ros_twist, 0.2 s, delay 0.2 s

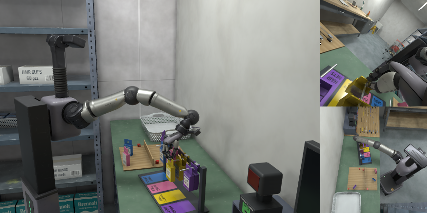R 292 -569 205, -12 -12 -99, -87 49 4, 0, tips 12 34 105, 20 43 106, 6 46 105, -8 36 48. Base. Camera -459 -1332 721, 65 72 -26, 75 -67 1

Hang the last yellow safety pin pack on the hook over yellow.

twist: {linear: {x: 0.019, y: -0.007, z: -0.009}, angular: {x: 0.00, y: 0.00, z: 0.00}}
gripper: {position: 0.000}
thumb: {thumb_x: 0.000, thumb_y: 0.000, thumb_z: 0.000}
index: {index_x: 0.000, index_y: 0.000, index_z: 0.000}
middle: {middle_x: 0.000, middle_y: 0.000, middle_z: 0.000}
ring: {ring_x: 0.000, ring_y: 0.000, ring_z: 0.000}
cmd_vel: {linear: {x: 0.000, y: 0.000}, angular: {z: 0.00}}
